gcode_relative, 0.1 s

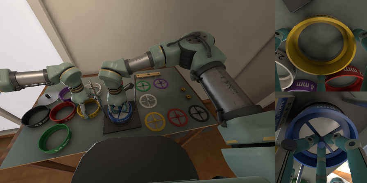R 404 74 80, 0 0 -100, -98 -19 0, 12, tips 0 -13 147, 13 7 147, -12 7 146. L 454 262 47, 0 0 -100, -98 -19 0, 122, tips 0 68 147, 60 -34 147, -60 -34 147. Base. Head -3 47. Camera 106 -2 537, 68 -4 -73, -6 -100 0

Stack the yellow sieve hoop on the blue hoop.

T1 G91 G1 X0.0 Y0.0 Z0.0 A0.0 B0.0 C0.0 S16.8
T1 M100 (thumb) 0.0 -1.6 -0.7
T1 M100 (middle) -1.5 0.3 -0.7
T2 G91 G1 X0.0 Y0.0 Z0.0 A0.0 B0.0 C0.0 S106.7
T2 M100 (thumb) 0.0 6.0 1.7
T2 M100 (index) 2.7 -1.6 1.6
T2 M100 (middle) -1.9 -0.8 1.6
